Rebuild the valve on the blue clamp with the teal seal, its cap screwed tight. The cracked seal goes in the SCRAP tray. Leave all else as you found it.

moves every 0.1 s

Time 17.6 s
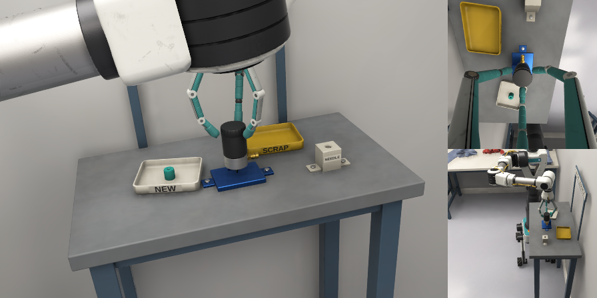C527 R497586439500600500464500407051t500468700i527516699m472516700e498516350

R499499500500573500500
R498499500500573500500
R498499500500572500500
R498499501500572500500
R498499501500561500500t500506500i496498500m505498500
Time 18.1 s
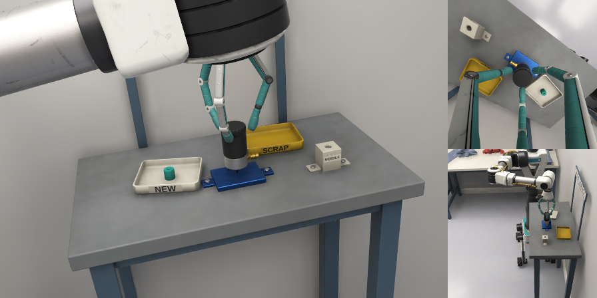C527 R497586439500600500401500483051t500468700i527516699m472516700e498514350

R499499501500540500500
R499499500500520500500t500506500i496498500m504497500
Rt500503500i497498501m503498500
Rt500507498i492495498m508495498
Rt500518494i478487492m522487492
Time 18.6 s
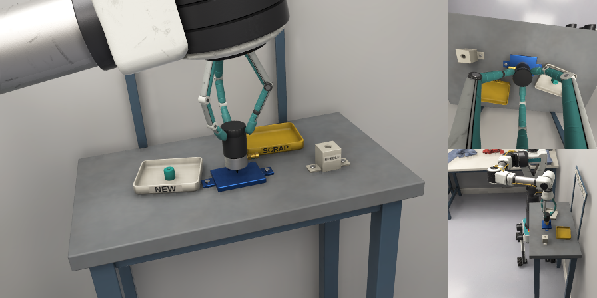C527 R497586439500600500402500519038t500475699i523513699m478513699e498514350

Rt500527490i467482486m533481486
Rt500523492i471484488m529483488
R498498501500496500500t500520493i473485489m527484489
R498498501500477500500t500520494i474485490m527484490
R498498501500455500500i473485489m528484489e500501501
R498498501500437499500t500523493i471484489m531484488
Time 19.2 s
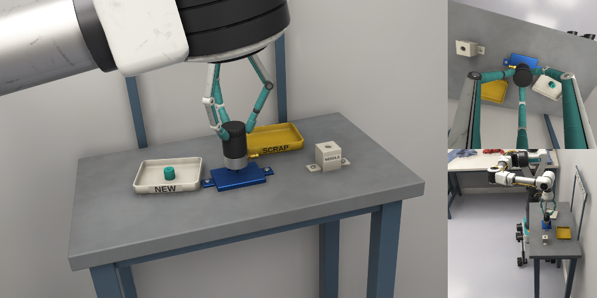C527 R497586439500600500400500498037t500476699i522513699m478512699e498514350

R498498501500430499500
R498498501500427499500
R498498500500427500500
R498498500500426500500
R499498500500426500500t500522493m530485488
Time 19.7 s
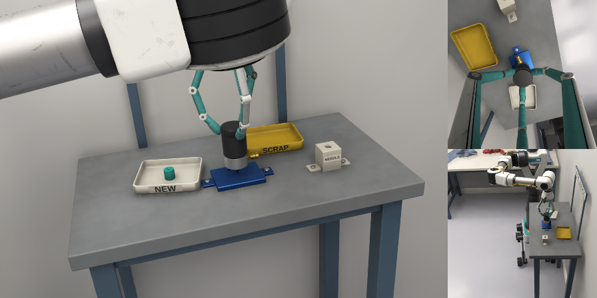C527 R497586439500600500449500414037t500476699i522513699m478513699e498516350

R499498500500426499500
R499498500500427499500
R499498500500427499500
R499498500500427500500
R500498500500426500500m532485488
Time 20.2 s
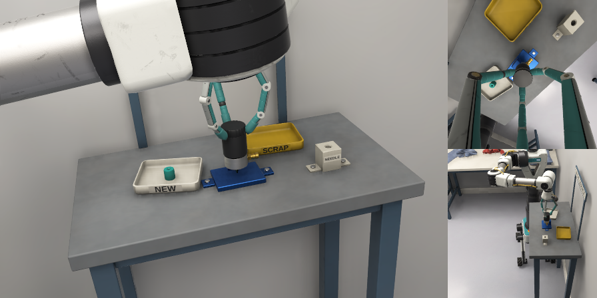C527 R497586439500600500538500408037t500476699i522513699m478513699e499519351

R500498500500426500500
R500498500500426499500
R500498500500427499500e501502498
R500498500500427500500
R500498501500427500500
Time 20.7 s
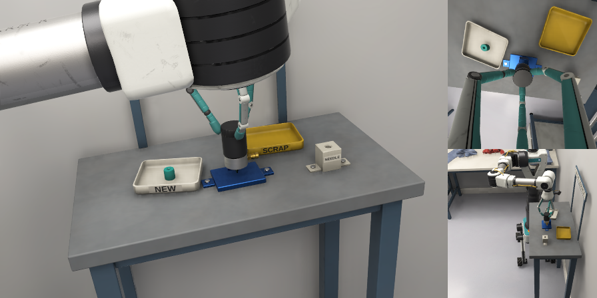C527 R497586439500600500600500497037t500476699i522513699m478513699e499520350

R500498501500426500500
R500498501500426500500i471484488m532486488
R500498501500426500500
R500498501500431500500t500517495i478488492m524489492
R500498502500451500500t500506499i492496498m508496498
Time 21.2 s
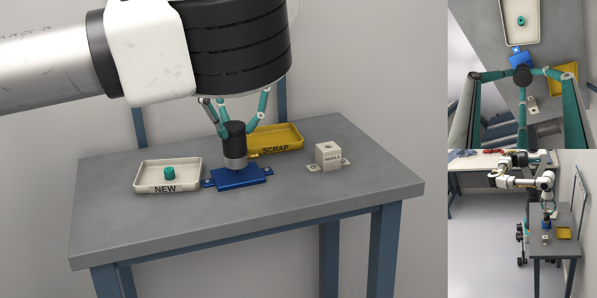C527 R497586439500600500554500584037t500476699i522513699m478513699e499522351

R500498502500477499500t500499500i500501500m499500500e499497500
R499498502500514499500t500499500i501501500m499500500
R499499501500543500500t500499500i501501500m498501500
R499499501500562500500t500499500i501501500m498501500
R499500501500570500500t500497500i502502500m497502500
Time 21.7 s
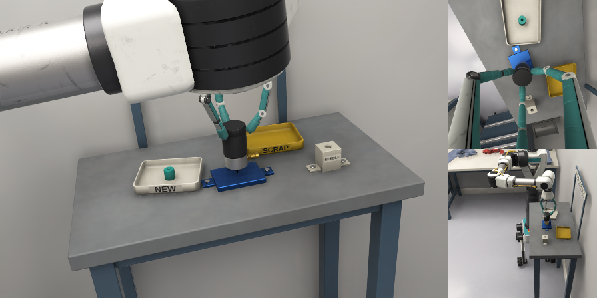C527 R497585439500600500566500575043t500472699i525514699m476514699e499521351

R499499501500572500500t500498499i502501500
R498499501500573500500t500498499
R498499500500573500500t500499500m499501500
R499499500500573500500t500499501e500495498
R499499500500573500500t500499501i501501500
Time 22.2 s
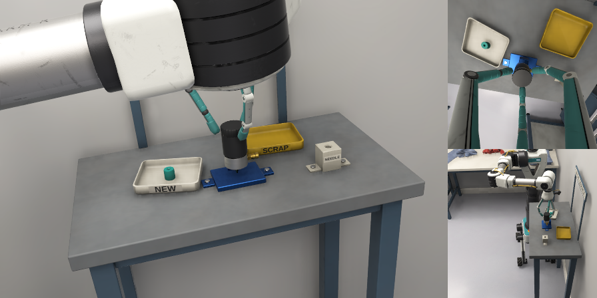C527 R497585439500600500598500482049t500469699i527515699m473516699e499520351

R499499501500573500500
R498499501500573500500
R498499501500572499500
R498498501500572499500
R499499500500573500500
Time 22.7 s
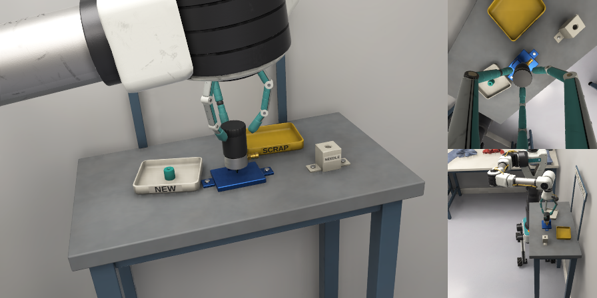C527 R497585439500600500535500406050t500469699i527516699m473516699e499518351

R499499500500573500500
R499499500500573500500e499493499
R499499501500573500500
R498499501500573500500
R498499501500573500500
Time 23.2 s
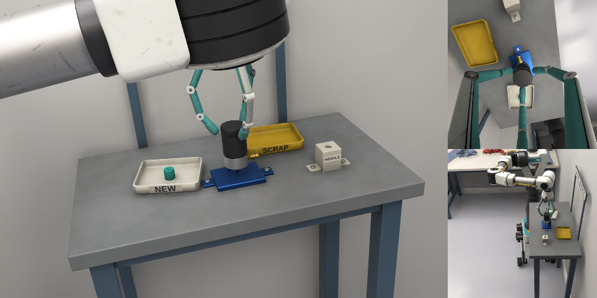C527 R497585439500600500437500422050t500469699i527516699m473516699e498516350

R499499500500573500500
R499499500500573500500
R499499500500569500500t500503500i498499500m502498500
R498499501500551500500t500505500i496498500m504497500
R499499501500529500500t500505500i496497500
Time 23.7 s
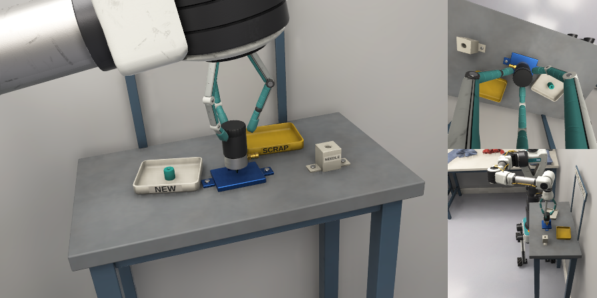C527 R497585439500600500400500508045t500472699i526515699m475514699e498514350

Rt500505500i496497500m504498500
Rt500501500i499500500m501500500
Rt500512496i485492495m515491495
Rt500523492i470484489m528483489
Rt500529489i463479484m536478484
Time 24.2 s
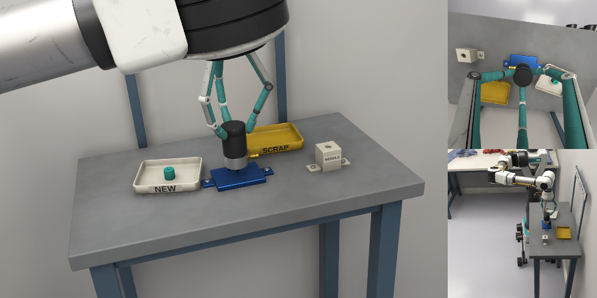C527 R497586439500600500402500518038t500476698i523514699m479513699e498514350

hold
R498498500500488500500t500527491
R498498500500466499500t500526491
R498498500500445499500
R498498501500433499500i466478485m535481485
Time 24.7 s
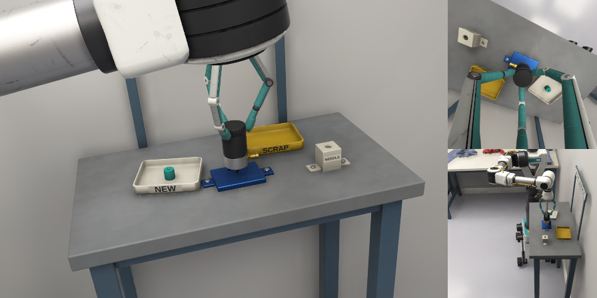C527 R497586439500600500402500479037t500476698i521515699m478512699e498515350

R498498501500429500500e501505500
R498498500500427500500i468477485m536482485
R498498500500427499500
R499498500500427499500
R499498500500427499500
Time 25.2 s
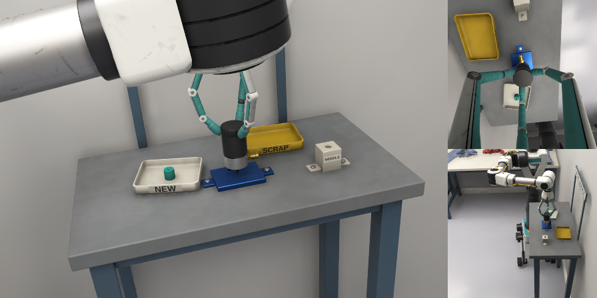C527 R497585439500600500467500406037t500476698i522514699m478512699e498517350

R499498500500426499500
R499498500500426500500
R500498500500427500500
R500498500500427500500e500502500
R500498500500427499500i466477484m537482484
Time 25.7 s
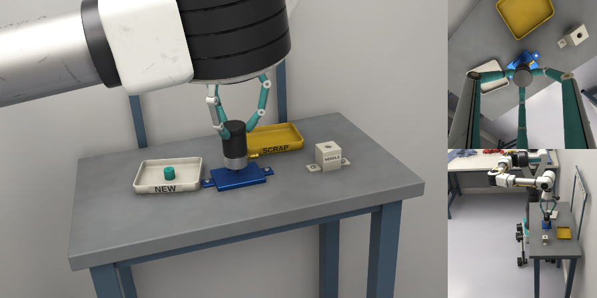C527 R497585439500600500565500424037t500476698i522514699m478512699e499519351

R500498500500427499500
R500498501500427500500
R500498501500427500500
R500498501500426500500t500528491i465476484m538482484
R500498501501426500500
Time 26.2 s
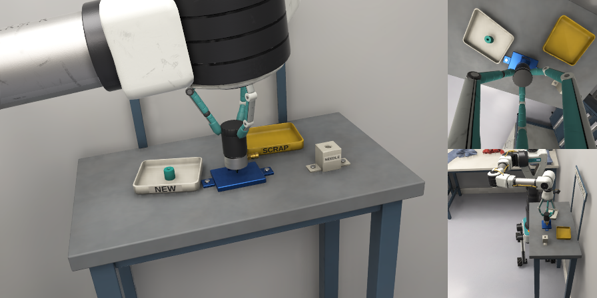C527 R497585439500600500598500517037t500476698i522513699m479512699e499520351

R500498501500426500500
R500498501500427500500
R499498502500427500500
R499498502500440500500t500514496i482488494m519491494
R499498502500462500500t500501500i499500500m500499500
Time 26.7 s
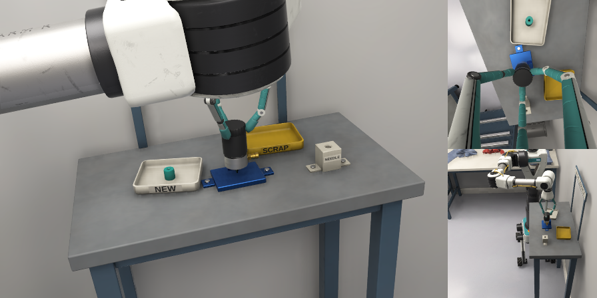C527 R497585439500600500541500591038t500475698i523513699m479512699e499522351

R499498501500496500500t500499500i500501500m499500500
R498499501500530500500t500499500i501501500m499501500
R499499501500554500500t500499500i501501500m499502500e500496498
R498499501500567500500t500499500i502501500m498501500
R499499501500571500500t500498500m498501500
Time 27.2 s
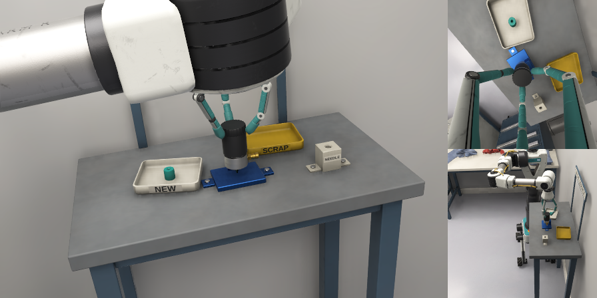C527 R497585439500600500581500559045t500471699i525515699m476514699e499521351

R499499500500572500500
R499499500500572500500m498501500
R499499500500573500500t500499500i501501500m498501500
R498499501500573500500t500499500
R498499501500573500500t500498500
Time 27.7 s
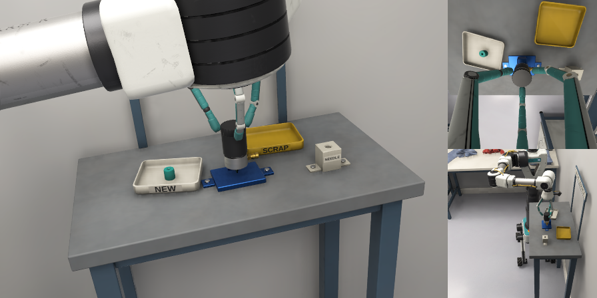C527 R497585439500600500592500462049t500469699i527516699m473515699e499520351

R498499501500573500500i501500500e500495497
R499499500500573500500
R499499500500573500500
R499499500500572500500
R498499501500572500500
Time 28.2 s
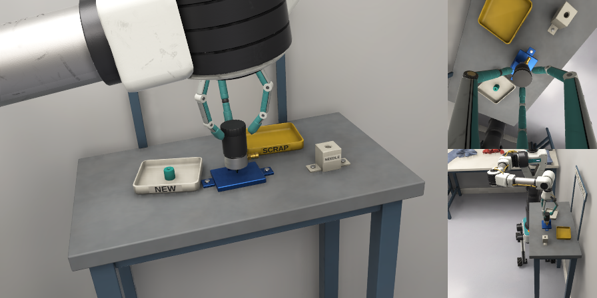C527 R497585439500600500515500401050t500468699i527516699m473515699e499518350

R498499501500572500500
R499499501500573500500
R499499500500573500500e499493498
R499499500500573500500
R499498500500573500500
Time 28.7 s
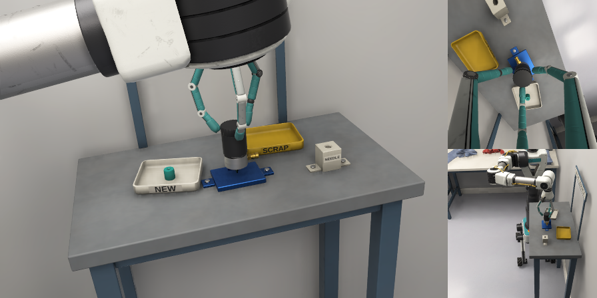C527 R497585439500600500423500437050t500468699i527516699m473515699e498515350

R498499501500573500500
R499499501500573500500
R498499501500561500500t500504500i496498500m504498500
R498499501500540500500
R499499500i496498500m504498500
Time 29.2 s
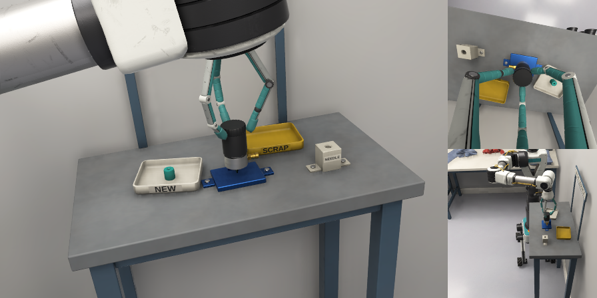C527 R497585439500600500401500515043t500472699i524514699m476514699e498513350

R499499500t500503500i496498500m503498500
Rt500503501i500501500m503498500
Rt500503501m499500500
Rt500510497i485492495m514491495
Rt500521492i471483489m529483489
R498499501500497500500t500519493i473484490m528484489
R498498501500477500500t500520494i472484490m529484489
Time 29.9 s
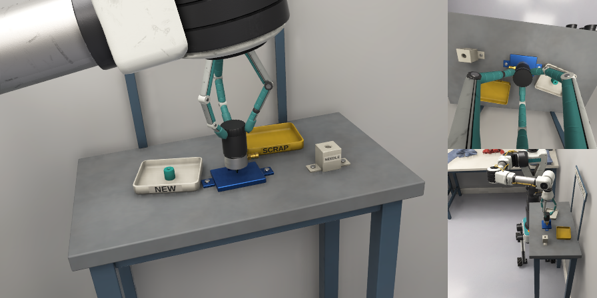C527 R497585439500600500402500518038t500476698i522513699m478513699e498513350

R498498501500455500500t500524492i466481487m535481486
R499498501500437499500t500528489i462478483m539479482
R499498501500430499500t500528490
R498498501500428499500i464478484m539479483e501505499
R498498500500427499500i463478483m540479482
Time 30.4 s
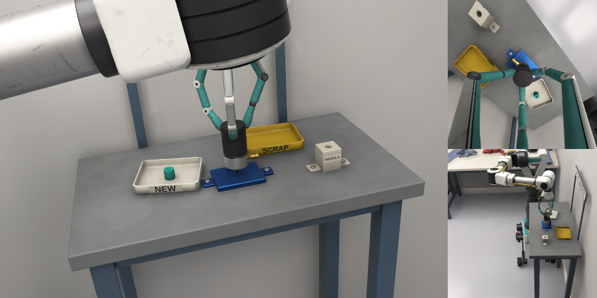C527 R497585439500600500418500442037t500476698i522513699m478512699e498516350

R498497500500427499500
R499497500500426499500
R499497500500426500500
R499497500500426500500
R499497500500427499500
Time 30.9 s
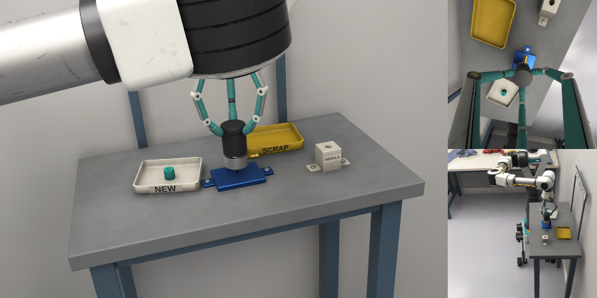C527 R497585439500600500509500400037t500476698i522513699m478512699e499518350

R499497500500427499500e500502499
R499497500500427499500
R500497500500426500500
R500497500500426500500
R500497500500427500500
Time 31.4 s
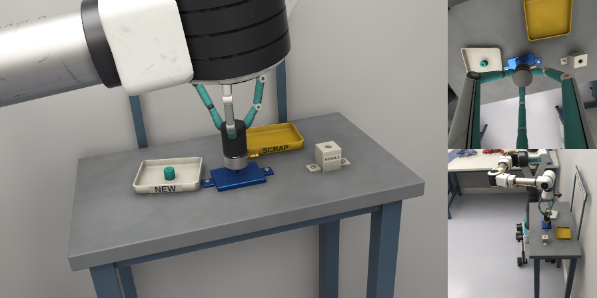C527 R497585439500600500590500457037t500476698i522513699m478512699e499519351

R500496501500427500500
R500496501500427500500
R500496501500427500500
R500496501500427500500i462479483m541481482
R500496501500426500500
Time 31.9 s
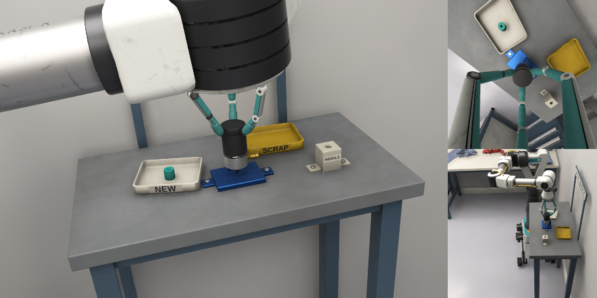C527 R497585439500600500583500556037t500476698i522513699m478512699e499521351

R500496501500430500500
R500496501500449500500
R499498501500472500500
R498499501i461479483m539478482
hold
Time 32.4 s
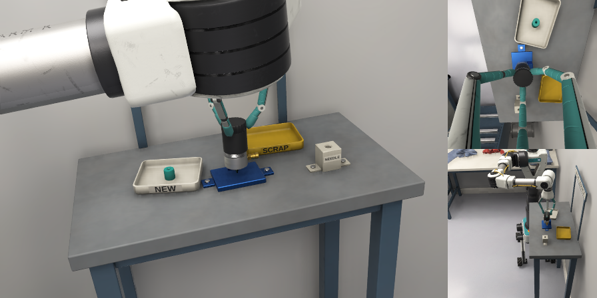C527 R497584439500600500532500595037t500477698i522513699m479513699e499522351

hold
hold
R499492500
R499485500500501500500e499489501
R499473501500505500500e498483502
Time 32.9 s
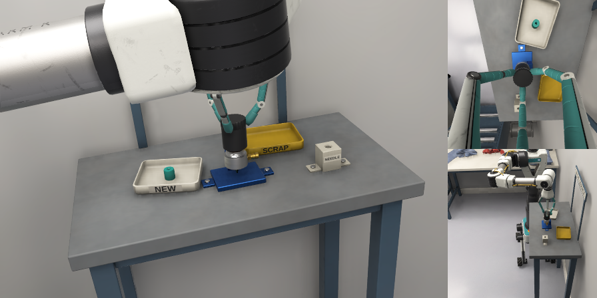C527 R497582439500600500532500595037t500477698i522513699m479513699e499521351

R500465500500509500500i460480483
R509468496500513500500
R521476491500514500500
R536487484500515500500
R545495481500515500500
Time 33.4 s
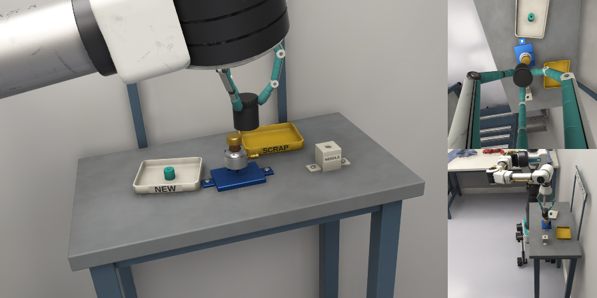C527 R505572436500600500549500587037t500477698i522513699m478513699e498515349

R549505479500515500500
R546516480500515500500
R538530484500515499500
R528541488499515499500
R516545493499515499500
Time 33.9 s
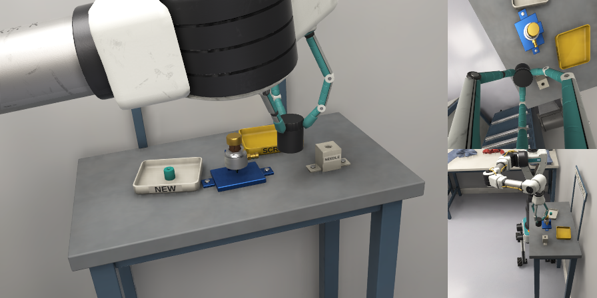C527 R521580429500600500565500576037t500477698i522514699m478513699e499519343

R509543497500515499500
R502537499500515500500i460479482m541479481
R500530500500515500500
R499523500500515500500
R499517501500515499500t500526491m540480482
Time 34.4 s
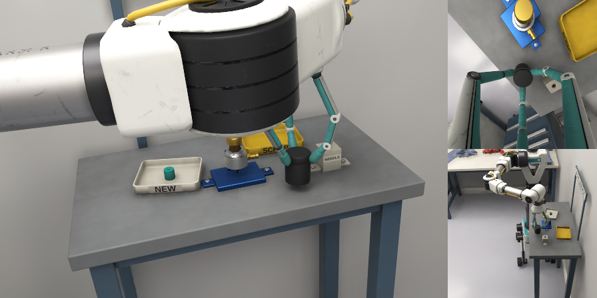C527 R523595428499600500580501561037t500477698i522513699m478513699e500527342

R498511500
R498507500500506500500t500520494i469484488m531484488
R498503500500503500500t500507498i489495497m511494497
R499501501500502500500t500499500i501500500m499500500
R499499501500502500500t500499500i501500500m499500500
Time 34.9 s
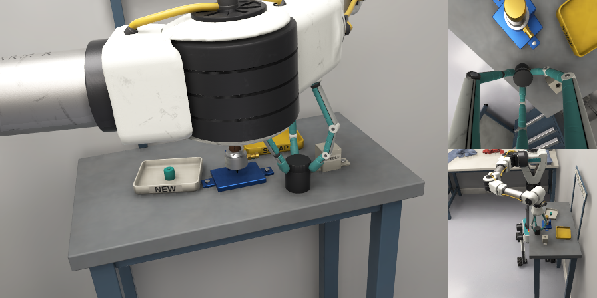C527 R523599427500600500585500552041t500475698i524514699m477514699e500529342

Rt500499500i501501500m499501500
Rt500498500i501501500m499501500
Rt500495500i504502500m496503500
Rt500494501i504502500m496502500
hold
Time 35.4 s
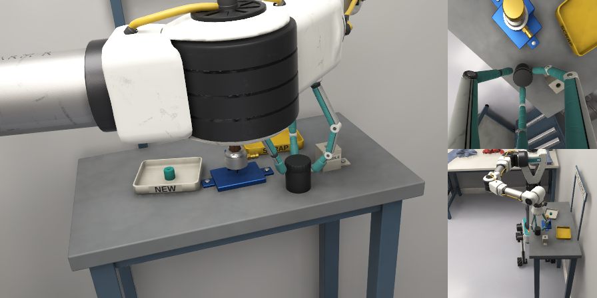C527 R523599427500600500586500551051t500469698i528517699m472517699e500529342

R499497500t500500501i499499500m501499500
R498494500m501499500
R498488500
R498481501
R496473502
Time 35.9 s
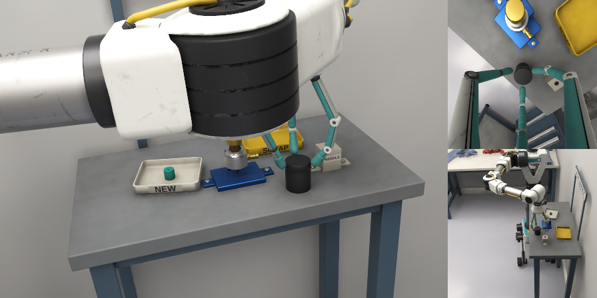C527 R523595427500600500586500551049t500469699i527516699m473516699e500527342

R492464504
R480461508
R463464515
R449474521
R443485524
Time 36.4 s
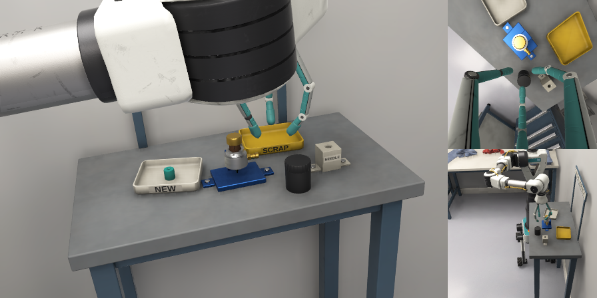C527 R512582433500600500586500551049t500469699i527516699m473516699e499521345

R447494522500500500500
R455499518
R468501513e499498510
hold
R492500503
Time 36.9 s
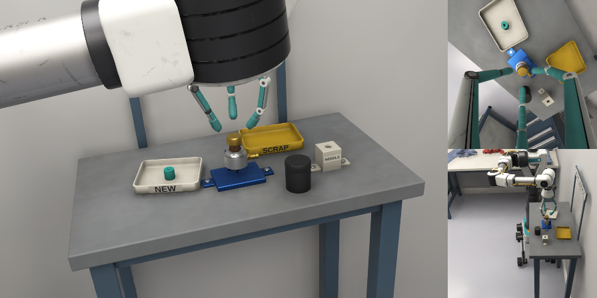C527 R497582439500600500586500551049t500469699i527516699m473516699e499519351

R497499501
hold
hold
R499508501t500504500i497498500m504498500
R499516501t500504499i495497499m506497499
R499521501t500501500i499499500m501499500
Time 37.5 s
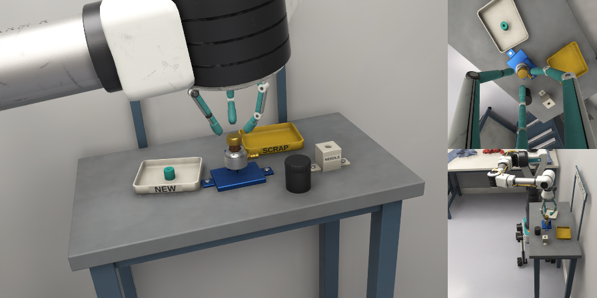C527 R497585439500600500586500551041t500473699i523513699m477514699e499520351

R499518501t500501500i498499500m502499500
R499513501t500506499i492495498m508495498
R498508501t500503501i497498501m503498501
Rt500507501i495497501m502498501
Rt500502501i499499501m502499501
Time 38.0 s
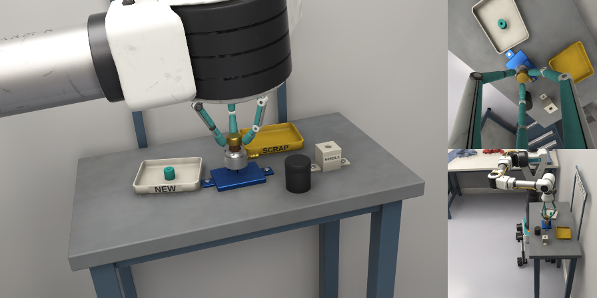C527 R497590439500600500586500551030t500479700i518510699m481511700e499523351

Rt500505500i496498500m504498500
Rt500501500i499500500m501500500
Rt500507498i492495497m507496497
Rt500513496i484491494m515491494
R499495500t500516494i480488492m520488492
R499487500500499500500
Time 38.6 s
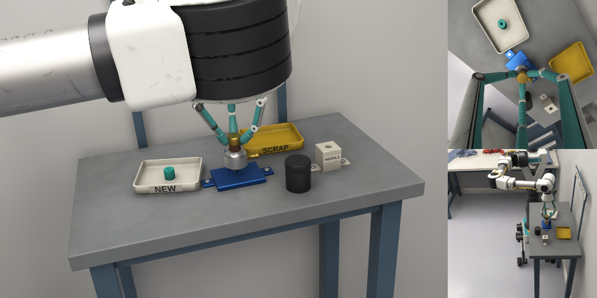C527 R497589439500600500586500551022t500483698i515509699m484509699e499523351

R499475500
R499463501
R507461502
R521468504
R539480506
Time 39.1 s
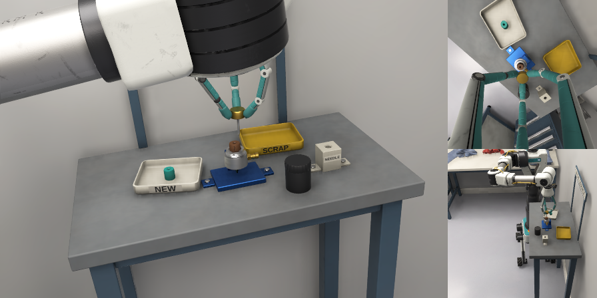C527 R501577440500600500586500552022t500483698i515509699m484510699e498518351

R554490508
R564496509
R568500510
R566504510
R561510509
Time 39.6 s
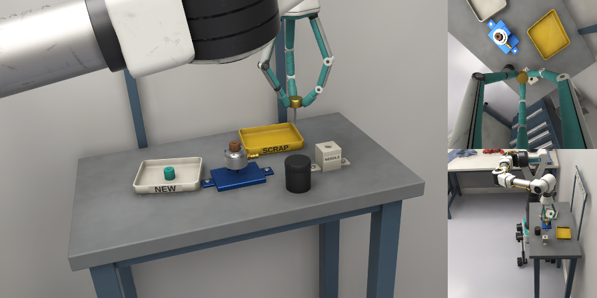C527 R527576443499600500585501552022t500483698i515509699m484510699e497517359

R550516507
R535521505
R520520503
hold
R502505501
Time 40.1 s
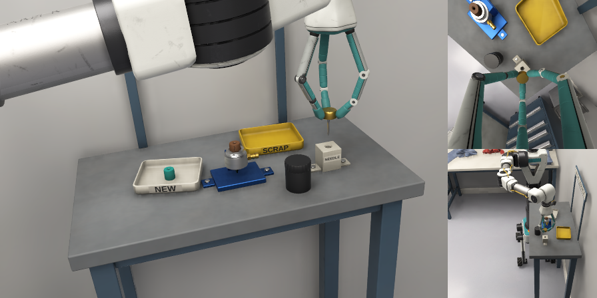C527 R540583444499600500585501552022t500483698i515509699m484510699e496520367

hold
hold
hold
R497507500500501499500
R496516500
R496525500
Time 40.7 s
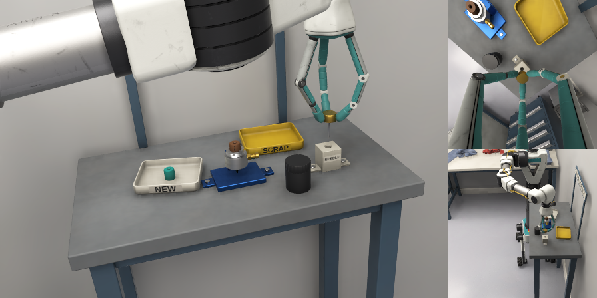C527 R540585444500600500586500551022t500483698i515509699m484510699e496521366

R498529500
R499526500
R499522500t500513496i481489492m520488492
R498514500
R498509500t500510497i485492494m515491494
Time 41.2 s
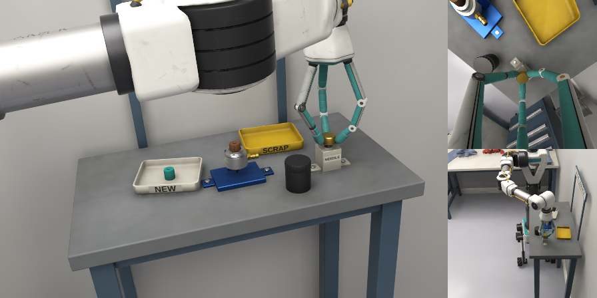C527 R539596444500600500586500551022t500483698i514509699m484510699e497527365

R498504501500501500500t500503499i495497498m505497498
R498501501500502500500t500499500i501500500m499500500
Rt500499500i501500500m499501500
Rt500499500i501501500m499501500
R499498500t500498500i502501500m498501500
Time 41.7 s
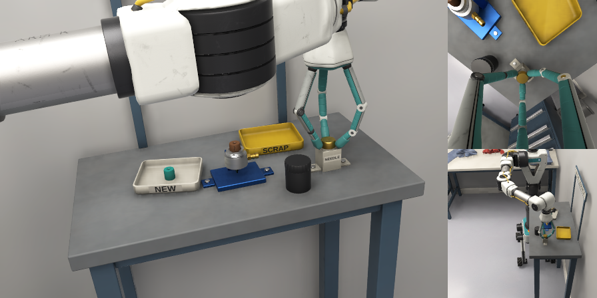C527 R539598444500600500587500550027t500481699i516510699m482511699e497527365

Rt500497500i503501500m498501500
Ri503502500
Rt500497500i503501500m498501500
R498497500t500499500i501500500m500499500
R498493500t500500501
R498488500t500500501i500500501
R499482501m500500501
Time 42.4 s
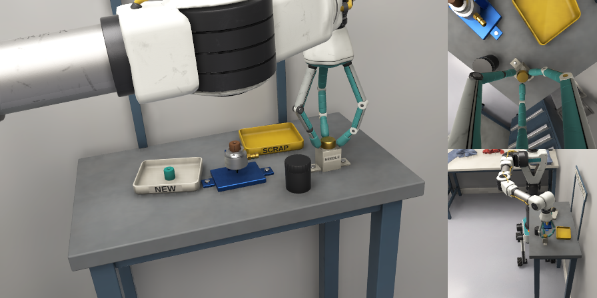C527 R539596444500600500587500550033t500477699i520512699m480511699e497527365

R493476500
R483472499
R468472496
R452477493
R440486492
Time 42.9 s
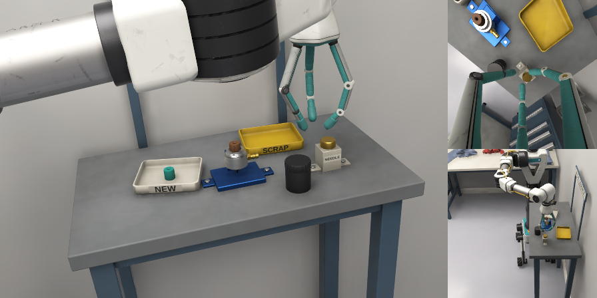C527 R531587443501600500587499550034t500477700i520512700m480511700e498522360

R433492491
R433496491
R436498491
R443500493
R453501494e501500492
